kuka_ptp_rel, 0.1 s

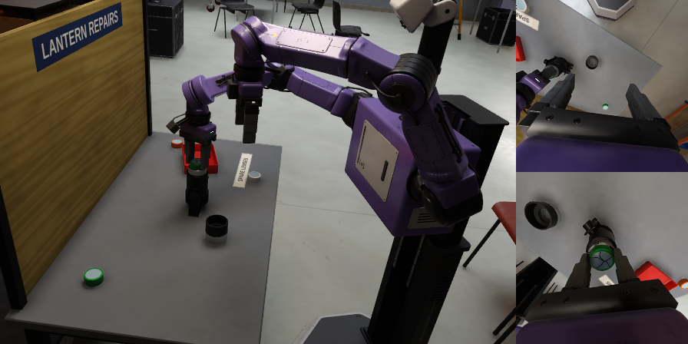R joints 108 38 76 81 -40 -109 -150, 576 -198 160, 0 0 -100, 72 -69 0, 43. L joints 152 -3 44 68 17 -108 76, 484 -1 352, 0 0 -100, 0 100 0, 94. Torso joints 678. Base. Camera 687 947 782, -22 -84 -49, -98 20 8

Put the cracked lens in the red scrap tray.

R: PTP_REL {A1 1.23, A2 0.61, A3 -0.49, A4 -0.19, A5 1.27, A6 -0.94, A7 1.41}
R: GRIP(37.3)
